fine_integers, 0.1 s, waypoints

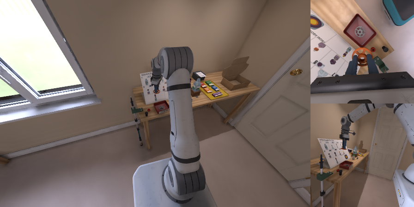R 658 -38 217, 1 -1 -100, -83 55 -1, 23. Camera 2 131 749, 68 -16 -71, -23 -97 0
65802,-3821,21698,-14830,27650,-144,2334

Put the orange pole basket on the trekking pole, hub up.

65785,4057,22710,-14411,27798,-14,0
